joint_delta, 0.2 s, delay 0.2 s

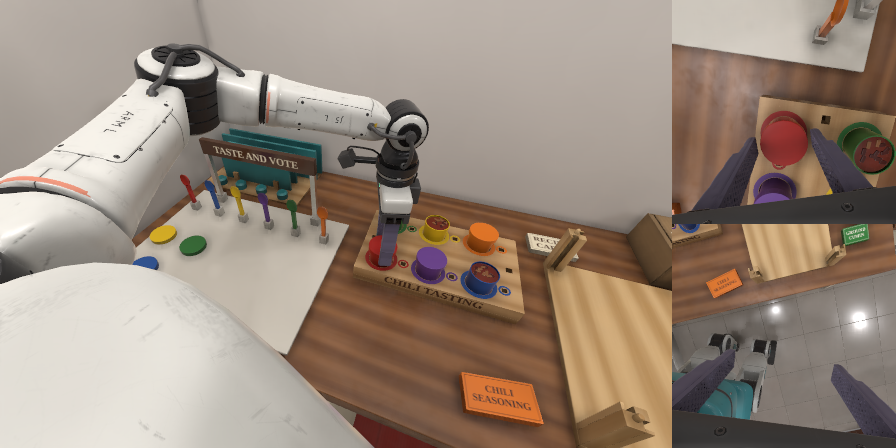R joints 156 55 -113 113 -44 106 -122, 299 -250 386, 0 0 -100, 0 -100 0, 128. L joints 99 45 -109 89 -83 78 -9, 509 267 81, -1 0 -100, 77 63 -1, 70. Torso joints 370. Base. Head 43 42. Camera 131 56 525, 54 50 -67, 68 -74 0

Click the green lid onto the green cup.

R500501500501500500500500 L509502505502506513499501 B500500500
